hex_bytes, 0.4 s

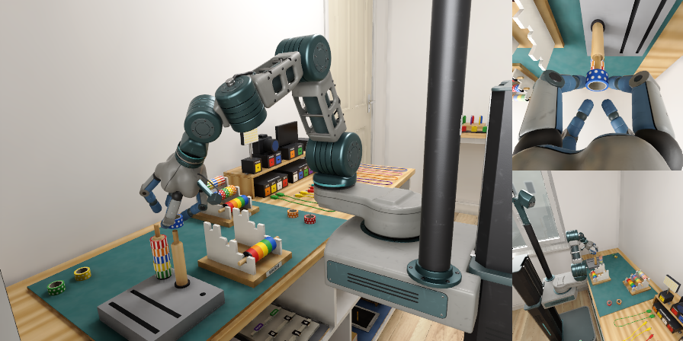R -220 281 755, -46 81 36, -89 -41 -21, 42, tips 0 -37 157, 35 0 157, 0 24 153, -24 0 153. Base. Camera 1294, -2 26 97, 100 7 0

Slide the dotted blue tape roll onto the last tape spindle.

8AC76A961800800800D4A800800800800800800800800800800800800800800800
